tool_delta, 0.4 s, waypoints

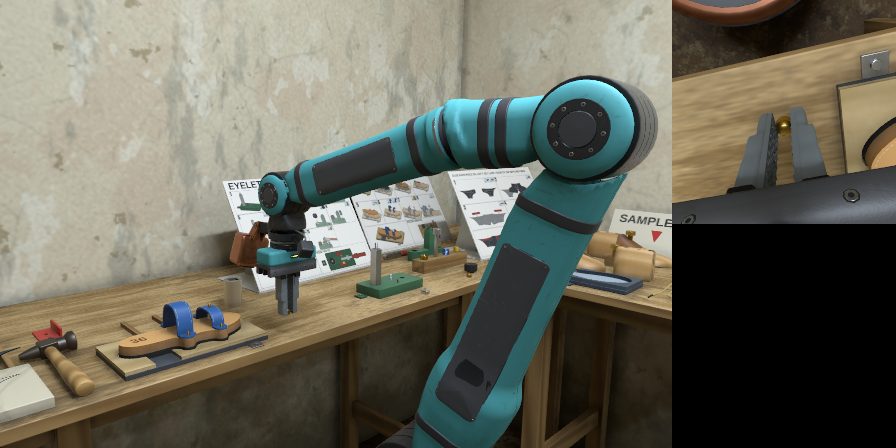R -95 335 1015, 0 100 0, -74 0 -67, 12. Camera 386, 0 17 99, 100 0 0

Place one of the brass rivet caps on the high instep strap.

R490581462500500500488
